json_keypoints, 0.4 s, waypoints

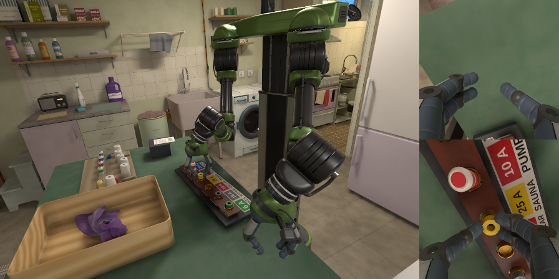R 483 34 69, -2 0 -100, -88 47 2, 16, tips 0 -16 145, 12 16 146, -12 17 146. L 598 471 113, 0 0 -100, 77 -63 0, 30, tips 0 24 145, 12 -23 147, -12 -23 147. Base. Camera 902 685 529, -55 -74 -38, -78 62 -7
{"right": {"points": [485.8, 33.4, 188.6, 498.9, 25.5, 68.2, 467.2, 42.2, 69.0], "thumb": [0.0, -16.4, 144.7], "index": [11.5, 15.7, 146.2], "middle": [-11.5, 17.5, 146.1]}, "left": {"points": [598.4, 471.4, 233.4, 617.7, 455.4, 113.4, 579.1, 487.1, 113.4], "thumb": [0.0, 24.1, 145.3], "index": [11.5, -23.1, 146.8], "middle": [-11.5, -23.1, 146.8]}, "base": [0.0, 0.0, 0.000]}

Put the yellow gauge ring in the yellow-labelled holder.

{"right": {"points": [486.4, 33.4, 179.9, 492.4, 28.9, 59.7, 474.1, 38.6, 60.2], "thumb": [0.0, -9.1, 141.7], "index": [11.5, 10.3, 144.3], "middle": [-11.5, 12.1, 144.2]}, "left": {"points": [598.4, 471.2, 233.4, 617.7, 455.4, 113.4, 579.0, 487.1, 113.5], "thumb": [0.0, 24.4, 146.1], "index": [11.5, -23.4, 146.9], "middle": [-11.5, -23.4, 146.9]}, "base": [0.0, -0.1, 0.000]}
